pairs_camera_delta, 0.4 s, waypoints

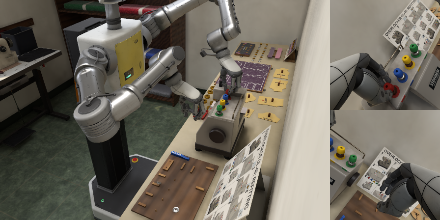R 102 18 1054, 4 83 55, 90 20 -38, 25, tips 15 30 135, 26 71 136, 7 71 135, -11 43 71. L 290 -93 1245, 4 83 55, -60 -42 68, 15, tips 16 -34 134, 26 -65 136, 7 -64 135, -11 -43 70. Base. Camera 894, -4 -83 -55

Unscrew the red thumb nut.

R: position x=+0 y=+0 z=+0 grip=-1 index index_x=+0 index_y=+0 index_z=+0 middle middle_x=+0 middle_y=+0 middle_z=+0 ring ring_x=+0 ring_y=+0 ring_z=+0 | L: position x=+0 y=+0 z=+0 rotation rx=-0.3 ry=-6.2 rz=-4.1 grip=-14 thumb thumb_x=+1 thumb_y=-14 thumb_z=-3 index index_x=-2 index_y=+10 index_z=-3 middle middle_x=+0 middle_y=+6 middle_z=-3 ring ring_x=+0 ring_y=+0 ring_z=-4 | base forward=+0 left=+0 turn_left=+0.0
